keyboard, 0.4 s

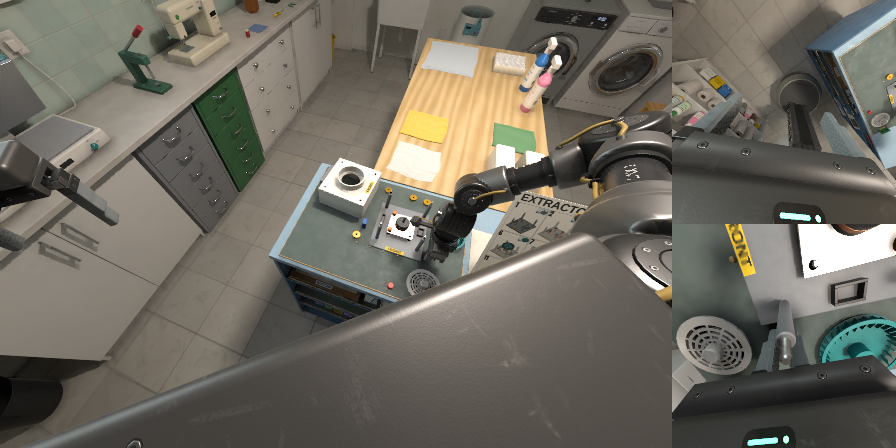R 300 715 328, 0 100 0, 34 0 94, 13. L -386 290 175, 0 100 0, 94 0 34, 110. Base. Head -20 58. Camera 743, 0 85 53, 100 0 0

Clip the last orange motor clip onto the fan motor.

R> r7 w1 x13
